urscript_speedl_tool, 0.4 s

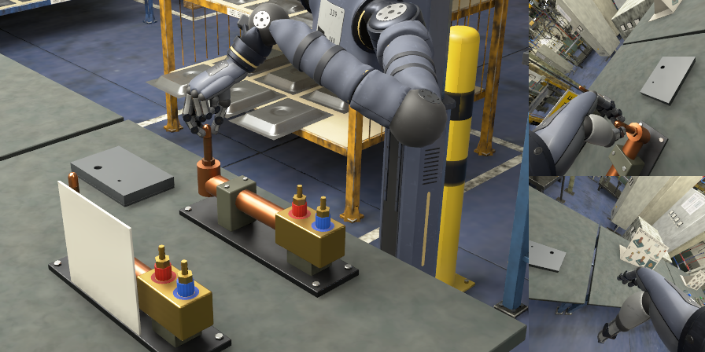R -274 488 1925, 0 100 0, -94 0 -34, 96, tips 15 -12 123, 21 106 124, 4 106 125, -13 107 122, -28 104 102. L -112 644 1455, -5 100 -2, 97 6 25, 7, tips 15 -35 125, 24 -56 126, 7 -59 126, -11 -43 56, -22 -41 51. Camera 822, -1 46 89, 100 1 0

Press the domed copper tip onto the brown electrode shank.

speedl(in_tool([0.000, 0.000, 0.000, 0.00, 0.00, 0.00]), a=5) # right
rq_move(0) # right
set_thumb([0.000, 0.000, 0.000]) # right
set_index([0.000, 0.000, 0.000]) # right
set_middle([0.000, 0.000, 0.000]) # right
set_ring([0.000, 0.000, 0.000]) # right
set_little([0.000, 0.000, 0.000]) # right
speedl(in_tool([0.001, 0.002, 0.028, 0.00, 0.00, 0.00]), a=5) # left
rq_move(255) # left
set_thumb([0.003, -0.040, -0.019]) # left
set_index([-0.005, 0.022, -0.009]) # left
set_middle([-0.001, 0.020, -0.010]) # left
set_ring([0.001, 0.001, 0.000]) # left
set_little([0.000, 0.000, 0.000]) # left
